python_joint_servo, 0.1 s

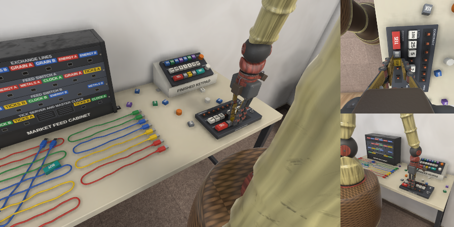R joints 22 10 45 104 0 21 -126, 430 -159 53, -1 0 -100, 97 23 -1, 21. Torso joints 303. Base. Camera -57 274 570, 72 -24 -65, -29 -96 3
arm.servo_j([0.380, 0.178, 0.792, 1.819, 0.003, 0.359, -2.190])
arm.gripper.move(0.021)
torso.move(0.303)
base.move(0.000, 0.000, 0.000)

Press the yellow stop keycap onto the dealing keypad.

arm.servo_j([0.380, 0.193, 0.802, 1.811, 0.004, 0.340, -2.190])
arm.gripper.move(0.016)
